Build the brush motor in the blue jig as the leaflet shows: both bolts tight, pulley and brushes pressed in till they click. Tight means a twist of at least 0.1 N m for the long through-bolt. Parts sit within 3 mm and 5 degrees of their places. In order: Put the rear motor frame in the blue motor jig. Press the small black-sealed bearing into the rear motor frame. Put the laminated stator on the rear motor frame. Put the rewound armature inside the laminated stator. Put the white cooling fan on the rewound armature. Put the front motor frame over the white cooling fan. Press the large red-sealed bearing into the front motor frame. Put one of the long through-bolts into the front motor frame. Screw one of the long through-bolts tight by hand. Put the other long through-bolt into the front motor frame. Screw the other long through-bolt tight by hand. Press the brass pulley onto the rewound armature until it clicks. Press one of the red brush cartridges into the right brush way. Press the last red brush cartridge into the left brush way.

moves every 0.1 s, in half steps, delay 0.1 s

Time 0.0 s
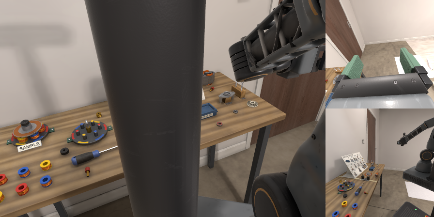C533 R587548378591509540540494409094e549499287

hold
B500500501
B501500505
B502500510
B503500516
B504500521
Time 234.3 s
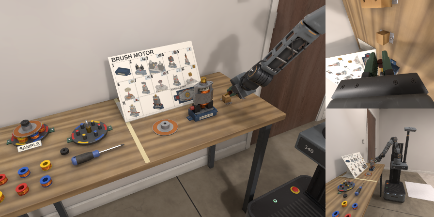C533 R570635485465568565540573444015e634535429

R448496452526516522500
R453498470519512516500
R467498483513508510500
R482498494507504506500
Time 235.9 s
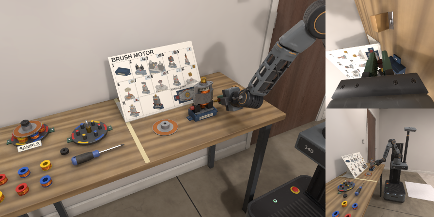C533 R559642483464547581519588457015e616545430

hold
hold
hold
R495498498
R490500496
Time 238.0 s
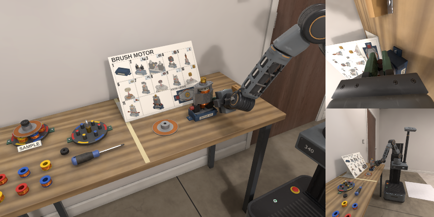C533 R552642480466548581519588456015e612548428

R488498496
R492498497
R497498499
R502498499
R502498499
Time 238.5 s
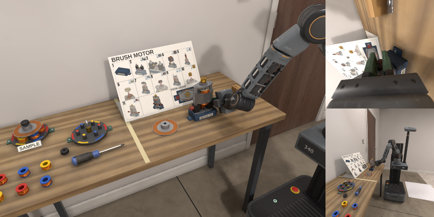C533 R552642480465547581519588456015e612547428

R503498501
R502498499
hold
R502498499500500500510
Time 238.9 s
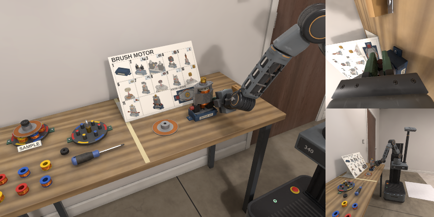C533 R551643480465547581519588457015e612547428

R503498501500500500505
hold
R502498499
hold
hold
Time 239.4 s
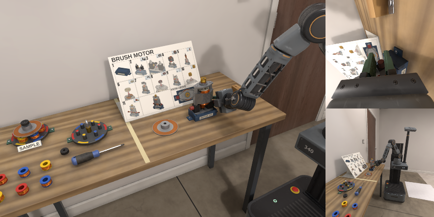C533 R552642481465547581519588457025e612547428

hold
hold
R512498504
R525494507500500500540
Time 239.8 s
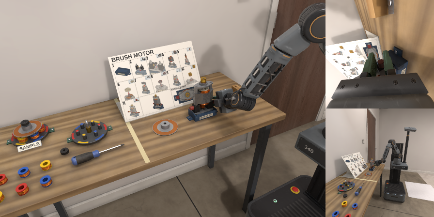C533 R552642481465547581519588457020e612547428

R533482502500500500540
R536466494500500500540
R545448488500500500540
R553434487500500500540
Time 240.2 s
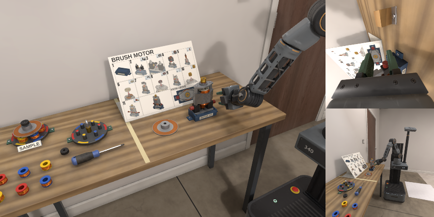C533 R559637480464547581519588457039e618543428

R559422485500500500540
R563416485500500500540
R559422486500500500532
R551434488
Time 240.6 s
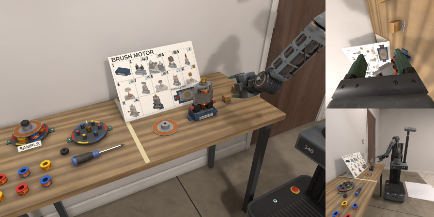C533 R572621477464547580519588457075e638532422

R535452490
R524468495
R510484498
hold
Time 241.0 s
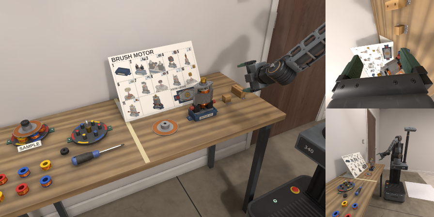C533 R579611475464547580519588457093e654529417

hold
hold
hold
hold
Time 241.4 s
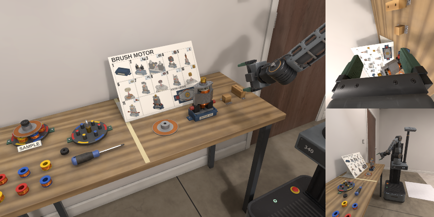C533 R579611475464547580519588457093e655529417

hold
hold
hold
hold
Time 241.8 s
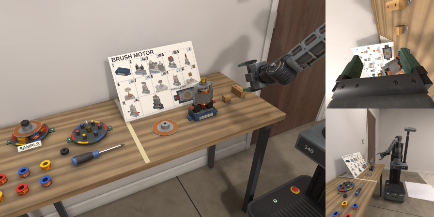C533 R579611475464547580519588457093e655529417

done
